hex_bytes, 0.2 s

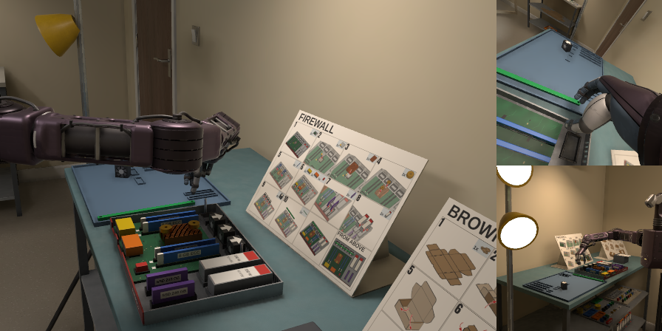R -122 464 1109, -22 97 -7, -29 0 96, 41, tips 13 13 105, 20 66 106, 5 66 106, -8 34 54, -18 32 49. Base. Camera 554, 1 34 94, 100 -4 0

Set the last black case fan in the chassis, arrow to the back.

90AA1E8407E479B8B3800800800800800800800800800800800800800800800800800800800
